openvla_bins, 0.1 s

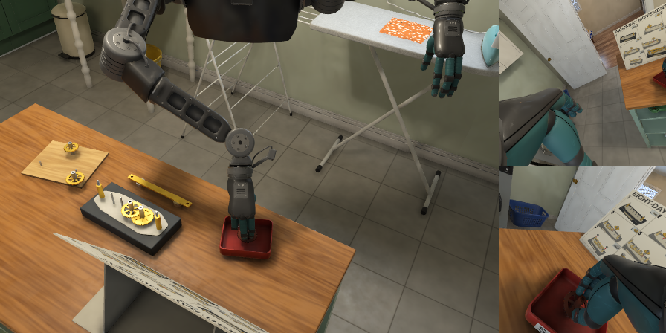R -6 158 1093, 2 77 64, 1 64 -77, 22, tips 15 28 125, 23 66 126, 7 66 125, -10 40 66. L 434 -211 1026, -3 73 68, 3 -68 73, 96, tips 15 12 123, 21 -106 124, 4 -106 125, -13 -107 122. Base. Camera 906, 3 -73 -68

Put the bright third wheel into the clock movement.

128 122 123 128 128 128 59 128 128 128 128 128 128 128 128 128 128 128 128 128 128 128 128 128 128 255 128 128 128 128 128 128 128 128 128 128 128 128 128 128 128
